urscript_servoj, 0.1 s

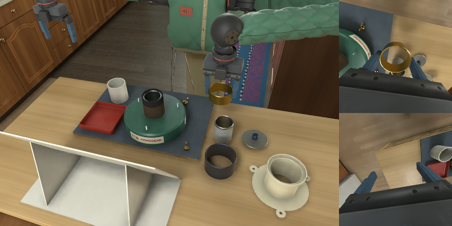R joints 124 66 -105 114 -72 99 -133, 652 -387 225, 0 0 -100, 0 100 0, 110. L joints 107 53 -97 114 -78 92 -120, 700 238 129, 1 0 -100, 0 100 0, 74. Torso joints 515. Camera 1367 336 663, -67 -29 -68, -34 94 -6
servoj([2.1560, 1.1561, -1.8274, 1.9865, -1.2497, 1.7305, -2.3149]) # right
rq_move(0) # right
servoj([1.8696, 0.9288, -1.6876, 1.9837, -1.3679, 1.6014, -2.0940]) # left
rq_move(83) # left
set_torso([0.515])

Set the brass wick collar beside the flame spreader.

servoj([2.1556, 1.1556, -1.8278, 1.9854, -1.2500, 1.7309, -2.3158]) # right
servoj([1.8361, 0.9894, -1.7239, 2.0249, -1.4191, 1.5621, -2.1181]) # left
rq_move(105) # left
